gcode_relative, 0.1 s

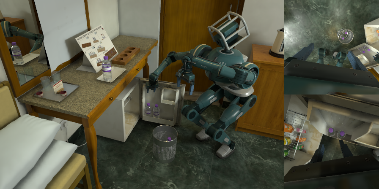R 343 -502 466, -15 -37 -92, -94 35 1, 50. L 474 81 821, 0 0 -100, 0 -100 0, 110. Base. Camera 1378 1048 1580, -44 -73 -53, -85 52 0

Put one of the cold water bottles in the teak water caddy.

T1 G91 G1 X1.5 Y-2.1 Z-25.6 A-1.1 B0.5 C-1.6 S49.8
